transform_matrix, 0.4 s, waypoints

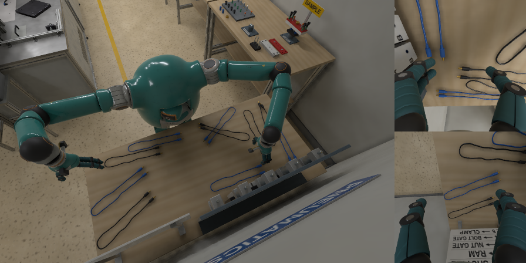R 315 -464 255, 0 0 -100, 0 100 0, 126, tips 0 -75 146, 12 74 147, -12 74 147. L 495 329 95, 0 14 -99, -100 8 1, 96, tips 0 58 146, 12 -54 147, -12 -55 147. Base. Camera 673 -126 974, -42 20 -88, 40 92 2
right matrix: -1.000 0.000 0.001 0.315 0.000 1.000 -0.001 -0.464 -0.001 -0.001 -1.000 0.255; gripper: 0.126; thumb: 0.000 -0.075 0.146; index: 0.012 0.074 0.147; middle: -0.012 0.074 0.147
left matrix: -0.083 -0.997 0.001 0.495 -0.987 0.083 0.138 0.329 -0.138 0.010 -0.990 0.095; gripper: 0.096; thumb: 0.000 0.058 0.146; index: 0.012 -0.054 0.147; middle: -0.012 -0.055 0.147
base: 0.000 0.000 0.000

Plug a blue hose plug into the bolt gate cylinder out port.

right matrix: -1.000 0.000 0.001 0.315 0.000 1.000 0.000 -0.464 -0.001 0.000 -1.000 0.255
left matrix: -0.083 -0.996 0.010 0.537 -0.987 0.084 0.140 0.329 -0.140 0.002 -0.990 0.057; gripper: 0.067; thumb: 0.000 0.047 0.146; index: 0.012 -0.035 0.135; middle: -0.012 -0.035 0.136
